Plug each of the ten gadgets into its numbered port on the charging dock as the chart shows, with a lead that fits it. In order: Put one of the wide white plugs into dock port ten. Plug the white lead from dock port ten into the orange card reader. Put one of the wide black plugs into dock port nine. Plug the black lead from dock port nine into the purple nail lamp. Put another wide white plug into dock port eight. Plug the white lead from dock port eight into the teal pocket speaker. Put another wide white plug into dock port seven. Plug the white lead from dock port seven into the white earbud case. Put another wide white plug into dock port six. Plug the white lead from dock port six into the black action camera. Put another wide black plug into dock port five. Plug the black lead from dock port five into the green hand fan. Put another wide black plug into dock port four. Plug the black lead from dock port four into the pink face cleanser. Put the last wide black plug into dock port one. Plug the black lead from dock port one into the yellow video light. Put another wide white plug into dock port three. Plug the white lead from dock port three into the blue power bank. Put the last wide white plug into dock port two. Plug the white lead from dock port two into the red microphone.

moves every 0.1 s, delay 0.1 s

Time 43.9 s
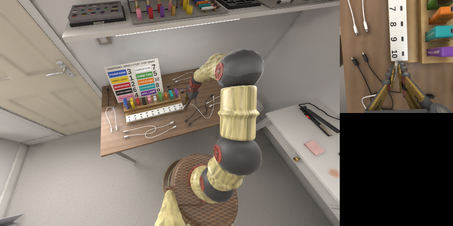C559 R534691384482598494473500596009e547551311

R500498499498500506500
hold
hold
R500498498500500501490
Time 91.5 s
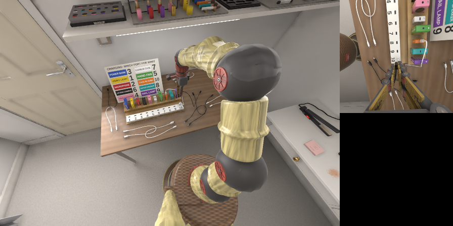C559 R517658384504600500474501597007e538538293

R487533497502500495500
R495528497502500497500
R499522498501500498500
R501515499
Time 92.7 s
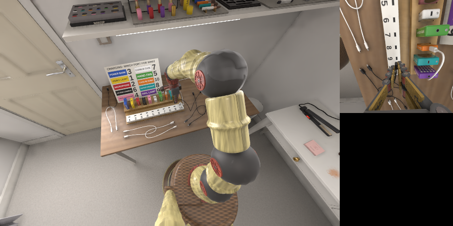C559 R512676383512599503475500597007e530545301

hold
hold
hold
hold
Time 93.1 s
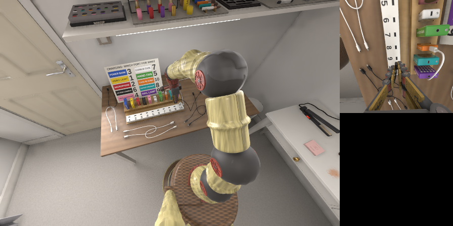C559 R512676383512599503475500597007e530545301

hold
hold
hold
hold
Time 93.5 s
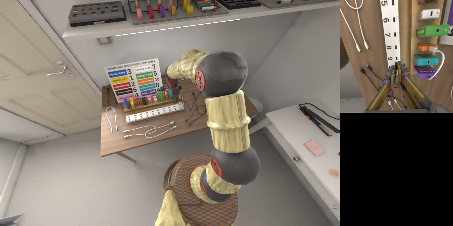C559 R512676383512599503475500597007e530545301

R501499499
R499503499
R497507499
R497510500
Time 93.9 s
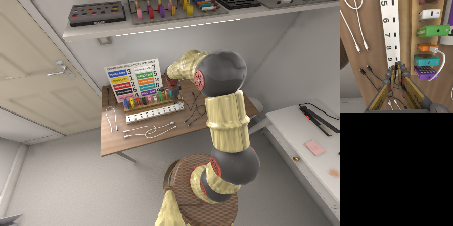C559 R512678383512599503475500597007e530545301

R497511500500500501500
R498511499
R500509499
R502506499
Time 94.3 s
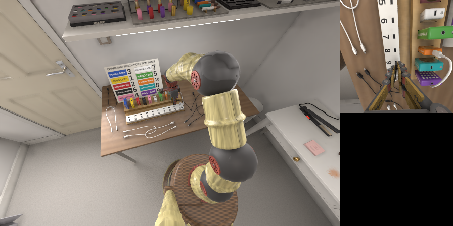C559 R510683383512599502475501597007e529548304

R503504499
R503502499
R502502499
R502502499
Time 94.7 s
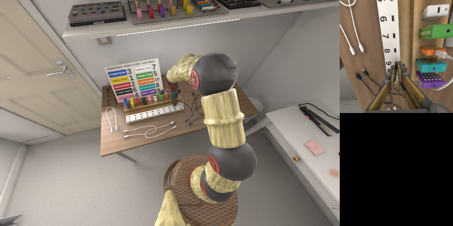C559 R511685384511599503475500597007e529549305

R503502499
R502503499
R501505499
R500508499
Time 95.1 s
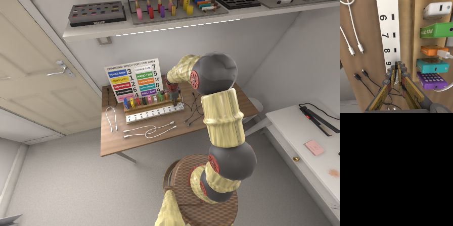C559 R511687384511599502475500597007e529549306

R500511499
R500510499
hold
hold
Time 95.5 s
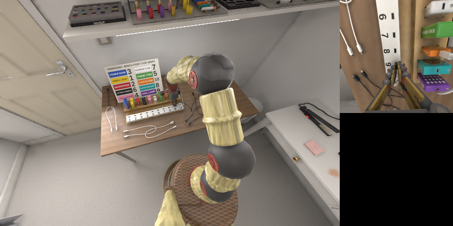C559 R511688384511599502475501597007e528551308

R500505499
R500503499
R500501499
R501499499
R501497499
hold
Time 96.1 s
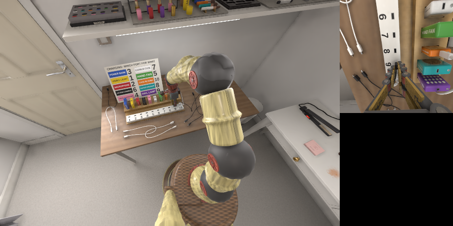C559 R511688384512599502475501597007e528550307

R501496499
hold
hold
R500497499
R500498499500500500519
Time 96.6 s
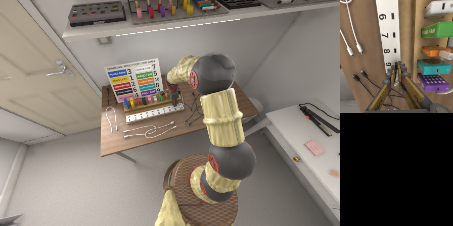C559 R511688383511599502475501597007e529550306

hold
hold
R501499499
hold
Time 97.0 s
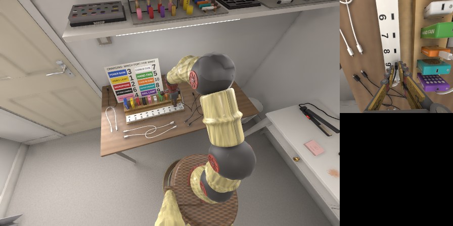C559 R511688384511599502475501597018e528550306

hold
R500498499
R496497498
R491496497
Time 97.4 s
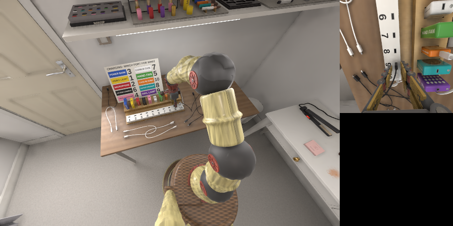C559 R511688383511599502475501597026e528550306

R485495495
R480493493
R478491493
R480489493
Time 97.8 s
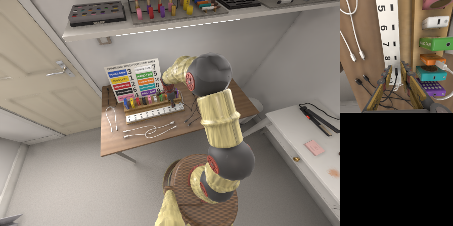C559 R504686382512599502475501597026e526550305

R485489495
R490490496
R496494498
R499497499
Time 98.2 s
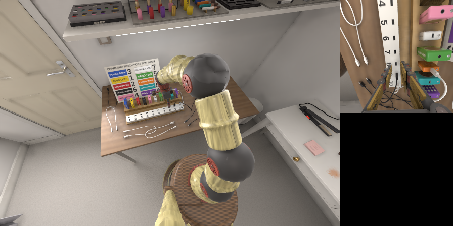C559 R498683380512599503475501597026e523548303

hold
hold
R500493499
R500485499
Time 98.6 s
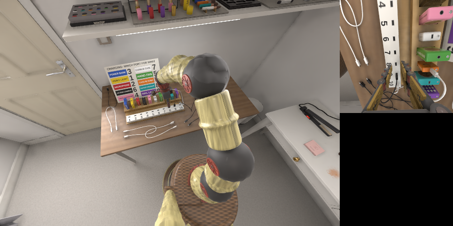C559 R497683380511599502475501597026e523548303

R500471499
R500459499500498500500
R501451501501494501500
R503449502500488501500
